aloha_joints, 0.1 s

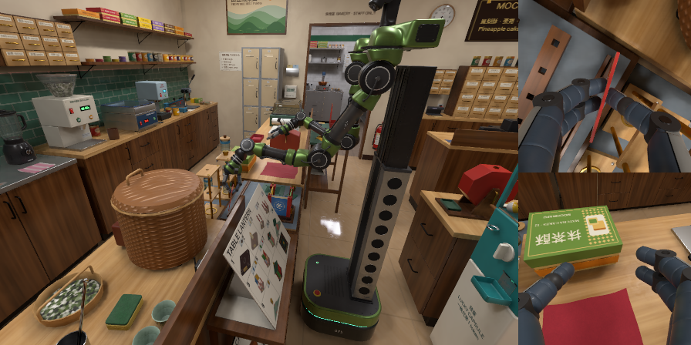R joints 24 -8 118 48 -72 52, 572 -337 1138, 82 -24 -53, -20 -97 14, 65, tips 0 -42 145, 12 41 146, -12 41 146. L joints -4 20 77 145 63 30, 655 270 1019, -1 27 -96, 91 41 11, 0, tips 0 7 144, 12 -5 145, -12 -9 145. Torso joints 818. Base. Camera 298 1261 1611, 20 -88 -42, -97 -22 1
[-0.077, 0.354, 1.347, 2.534, 1.101, 0.528, 0.00, 0.000, 0.007, 0.144, 0.012, -0.005, 0.145, -0.012, -0.009, 0.145, 0.421, -0.137, 2.063, 0.839, -1.262, 0.908, 0.52, 0.000, -0.042, 0.145, 0.012, 0.041, 0.146, -0.012, 0.041, 0.146, 0.818, 0.000, 0.000, 0.000]

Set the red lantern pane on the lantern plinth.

[-0.135, 0.082, 1.685, 2.327, 0.841, 0.657, 0.00, 0.000, -0.012, 0.133, 0.012, 0.011, 0.137, -0.012, 0.006, 0.138, 0.422, -0.139, 2.066, 0.840, -1.262, 0.908, 0.52, 0.000, -0.042, 0.145, 0.012, 0.041, 0.146, -0.012, 0.041, 0.146, 0.818, 0.000, 0.000, 0.000]
